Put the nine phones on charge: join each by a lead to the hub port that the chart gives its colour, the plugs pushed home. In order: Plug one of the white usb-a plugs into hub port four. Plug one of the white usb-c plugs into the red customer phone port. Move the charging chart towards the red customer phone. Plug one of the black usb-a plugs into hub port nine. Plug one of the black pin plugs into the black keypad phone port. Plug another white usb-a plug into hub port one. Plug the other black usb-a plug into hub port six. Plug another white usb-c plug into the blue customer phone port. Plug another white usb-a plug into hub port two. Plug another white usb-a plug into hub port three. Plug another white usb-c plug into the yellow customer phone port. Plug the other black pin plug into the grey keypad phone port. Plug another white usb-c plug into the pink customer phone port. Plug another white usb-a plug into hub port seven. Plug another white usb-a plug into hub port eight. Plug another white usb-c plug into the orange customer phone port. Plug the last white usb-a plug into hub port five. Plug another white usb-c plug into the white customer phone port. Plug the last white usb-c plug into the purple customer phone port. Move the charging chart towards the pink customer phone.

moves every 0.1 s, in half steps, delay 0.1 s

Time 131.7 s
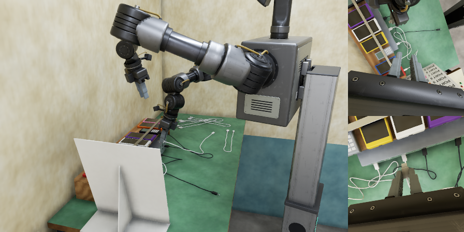C519 R483647573471595510532500595015e539565612 L469579543526595518557500418020e468505470

R472554409498490501500
R478570445498494501500
R485582476
R488586496
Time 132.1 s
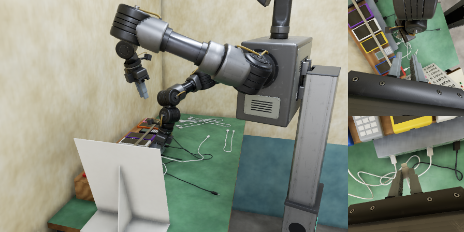C519 R478660559471595508527500596015e537573596 L469579543526595518557500418020e468505470

R492578505
R494564506501498502500
R498538504
hold
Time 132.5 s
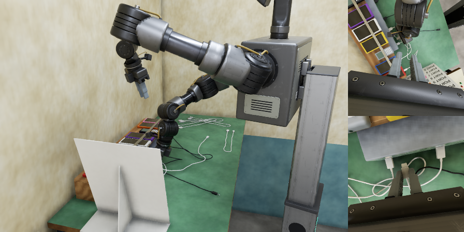C519 R477673559471595508526500596015e539580591 L469579543526595518557500418020e468505470

hold
hold
R499500503
hold
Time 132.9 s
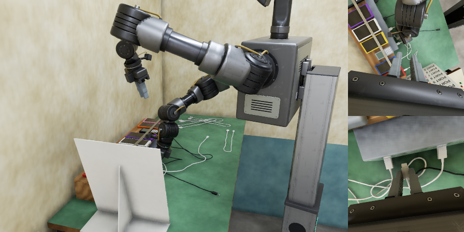C519 R477673559470595508526500596015e539580591 L469579543526595518557500418020e468505470

R495502503
R487504510499502498500
R484506512
R485502510
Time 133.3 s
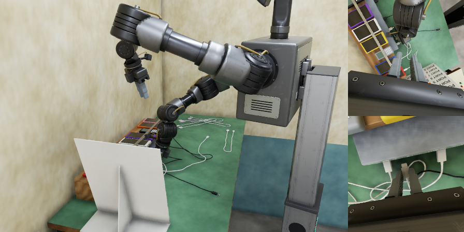C519 R475674561471595508527501596015e539580589 L469579543526595518557500418020e468505470

R488500507
R487500506
R486500504
R484500505
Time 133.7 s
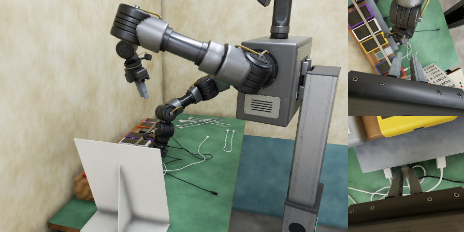C519 R472674562472596507527501596015e538580586 L469579543526595518557500418020e468505470

R481500507
R478500509
R478500509
hold
